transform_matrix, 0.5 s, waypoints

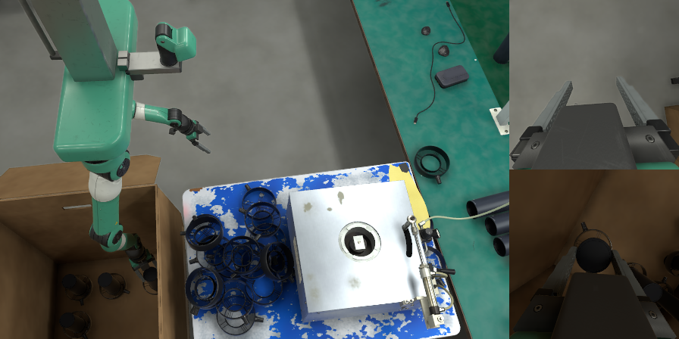R -11 -348 273, 15 -27 -95, -87 -48 0, 61. L 238 200 378, 48 0 -88, 0 -100 0, 80. Base. Camera 384 -858 2257, 2 44 -90, 100 -5 0
right matrix: 0.461 -0.875 0.150 -0.011 -0.831 -0.485 -0.274 -0.348 0.312 0.002 -0.950 0.273; gripper: 0.061
left matrix: 0.878 0.000 0.479 0.238 0.000 -1.000 0.000 0.200 0.479 0.000 -0.878 0.378; gripper: 0.080
base: 0.000 0.000 0.000

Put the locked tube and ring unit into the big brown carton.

right matrix: 0.472 -0.875 0.110 -0.021 -0.853 -0.485 -0.196 -0.331 0.224 -0.002 -0.974 0.254; gripper: 0.051
